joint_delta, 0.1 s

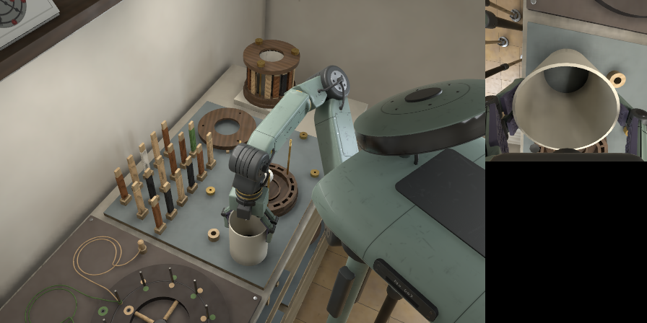R joints 35 117 -56 139 -47 90 167, 388 187 974, 0 0 -100, 82 58 0, 101. Torso joints 601. Base. Camera -141 603 1916, 56 -42 -72, -60 -80 0

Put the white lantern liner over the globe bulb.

R503502511489509511495499 B500500500
